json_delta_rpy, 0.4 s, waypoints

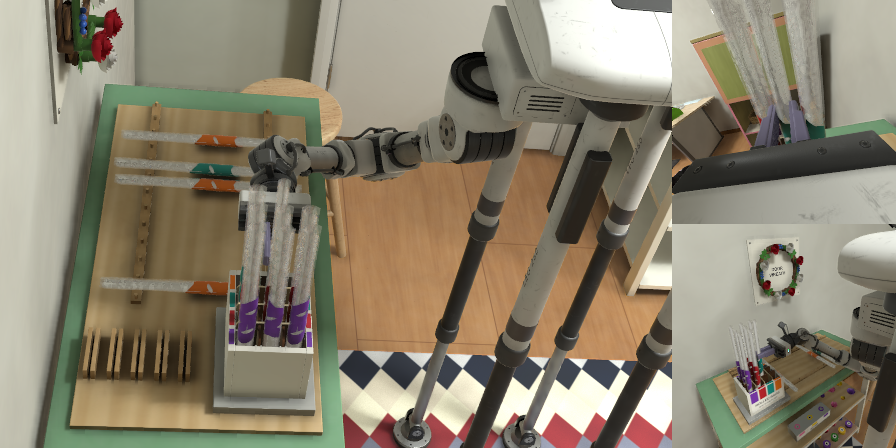R 566 217 247, 0 100 0, 100 0 0, 15. Base. Camera 688 1304 1366, -13 -71 -69, -99 6 13

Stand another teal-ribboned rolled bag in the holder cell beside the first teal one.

{"arm": {"position": {"x": -0.1, "y": 0.1, "z": -13.8}, "grip": 0.24}, "base": {"forward": -0.1, "left": -0.1, "turn_left": 0.0}}
